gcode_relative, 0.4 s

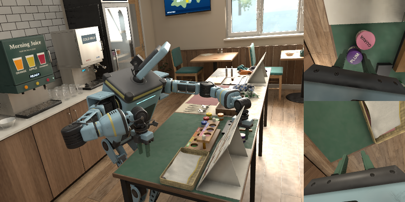R 400 -286 134, -1 -1 -100, 100 1 -1, 41. L 666 273 32, -1 0 -100, -100 2 1, 44. Base. Camera 1185 -989 769, -66 67 -33, 74 66 -12

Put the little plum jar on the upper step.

T2 G91 G1 X0.0 Y0.1 Z5.5 A0.0 B0.0 C0.0 S34.9
